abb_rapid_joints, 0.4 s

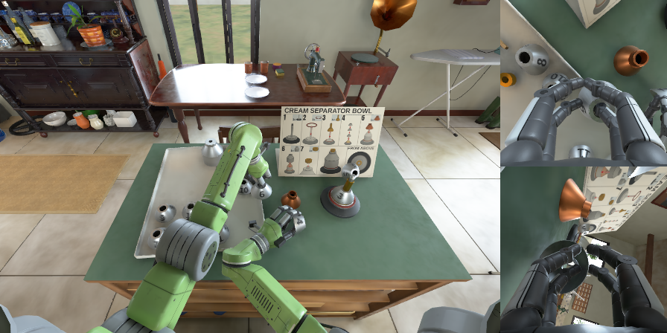R joints -44 -30 61 54 -46 -114 113, 484 -153 70, 65 -75 -11, 33 15 93, 7, tips 18 -11 147, 18 12 146, -18 13 147, -18 -13 147. L joints -21 15 69 24 42 -113 109, 618 -34 104, 21 -18 -96, -65 -76 0, 0, tips 18 6 146, 18 -7 146, -18 -9 145, -18 9 145. Torso joints 726. Base. Camera 114 -1 694, 70 0 -72, 0 -100 0
T_ROB_R: MoveAbsJ [-44.3,-29.9,60.9,54.1,-46.1,-113.8,112.7], vmax, fine, tool0;
T_ROB_R: g_MoveTo 7.1;
T_ROB_R: Set_thumb [18.4,-10.7,146.9];
T_ROB_R: Set_index [18.4,12.4,146.5];
T_ROB_R: Set_middle [-18.4,12.7,146.7];
T_ROB_R: Set_ring [-18.4,-12.6,147.3];
T_ROB_L: MoveAbsJ [-21.1,15.2,68.5,24.3,42.3,-112.9,108.7], vmax, fine, tool0;
T_ROB_L: g_MoveTo 0.0;
T_ROB_L: Set_thumb [18.4,6.3,145.8];
T_ROB_L: Set_index [18.4,-6.9,145.9];
T_ROB_L: Set_middle [-18.4,-8.7,145.1];
T_ROB_L: Set_ring [-18.4,8.8,145.2];
Set_torso [725.6];
Set_base [0.0,0.0,0.0];

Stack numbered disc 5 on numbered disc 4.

T_ROB_R: g_MoveTo 0.0;
T_ROB_R: Set_thumb [18.4,-3.8,146.9];
T_ROB_R: Set_index [18.4,4.7,146.6];
T_ROB_R: Set_middle [-18.4,4.8,146.7];
T_ROB_R: Set_ring [-18.4,-5.9,146.6];
T_ROB_L: Set_thumb [18.4,5.2,144.8];
T_ROB_L: Set_index [18.4,-3.3,144.1];
T_ROB_L: Set_middle [-18.4,-7.4,144.6];
T_ROB_L: Set_ring [-18.4,7.3,144.8];
